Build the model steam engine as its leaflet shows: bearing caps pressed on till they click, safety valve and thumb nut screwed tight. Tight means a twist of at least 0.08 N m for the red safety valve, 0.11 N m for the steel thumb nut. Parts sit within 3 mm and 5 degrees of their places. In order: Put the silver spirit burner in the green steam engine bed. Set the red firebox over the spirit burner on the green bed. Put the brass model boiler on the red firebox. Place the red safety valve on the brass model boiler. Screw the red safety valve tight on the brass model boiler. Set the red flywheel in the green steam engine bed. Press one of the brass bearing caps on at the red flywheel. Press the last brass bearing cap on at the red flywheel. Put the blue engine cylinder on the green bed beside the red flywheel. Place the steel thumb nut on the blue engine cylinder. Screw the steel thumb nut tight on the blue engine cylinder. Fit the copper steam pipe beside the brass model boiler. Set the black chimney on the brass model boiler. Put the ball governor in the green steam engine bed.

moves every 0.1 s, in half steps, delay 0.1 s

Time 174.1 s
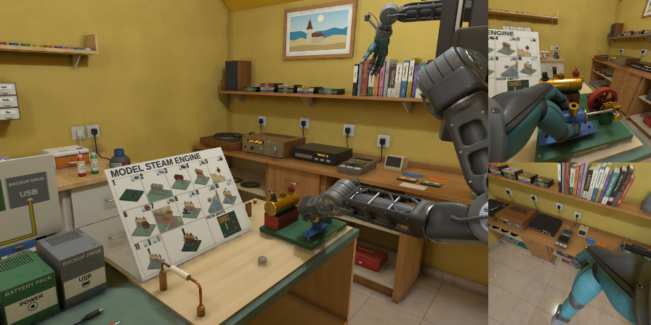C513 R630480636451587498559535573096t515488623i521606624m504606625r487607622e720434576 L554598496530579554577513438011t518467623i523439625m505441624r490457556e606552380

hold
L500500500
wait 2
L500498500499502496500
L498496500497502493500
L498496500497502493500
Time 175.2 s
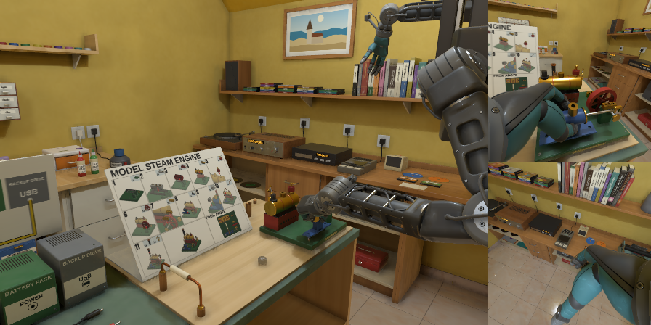C513 R630480636451587498559535573096t515488623i521606624m504606625r487607622e720434576 L554598496535578551577507436011t517466623i523439625m505441624r490457556e604552380

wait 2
L498498498498498500500t500475490
L498500498496496499500
L500500500496496499500
hold
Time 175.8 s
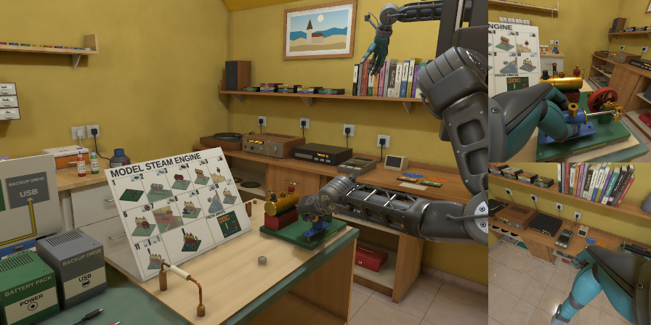C513 R630480636451587498559535573096t515488623i521606624m504606625r487607622e720434576 L554598496535579550578506437011t515467623i523439625m505441624r490457556e605552381

L500500500
hold
L500502500
hold
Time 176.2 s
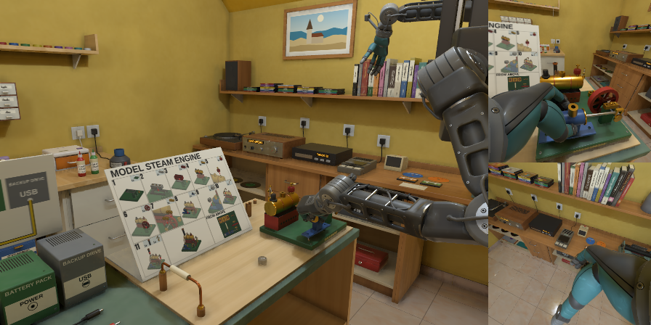C513 R630480636451587498559535573096t515488623i521606624m504606625r487607622e720434576 L554598496534579550578506438011t515467623i523440625m505441624r490457556e605553381

L500504500
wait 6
L502500500500498500500
L502498500498496498500
L502498500498494498500
L502498500498494498500
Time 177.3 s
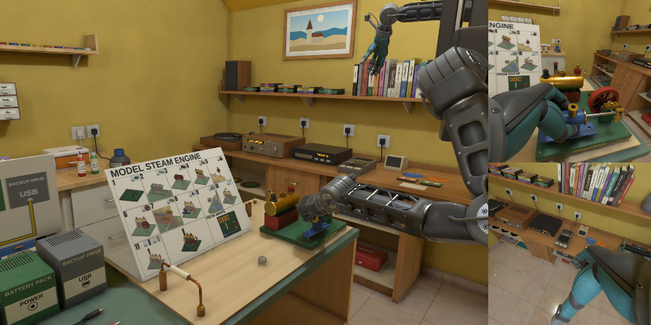C513 R630480636451587498559535573096t515488623i521606624m504606625r487607622e720434576 L554598496534579550579505439011t515467623i523440625m505441625r490457556e607553382

L502498500498496498500
hold
hold
hold
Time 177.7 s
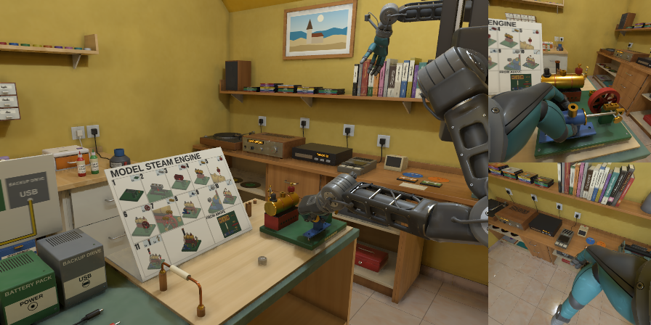C513 R630480636451587498559535573096t515488623i521606624m504606625r487607622e720434576 L554598496534579551581503441011t515467623i523440625m505441625r490457556e608554383

hold
L498496500498498500500
L498494500498496500500
hold
hold
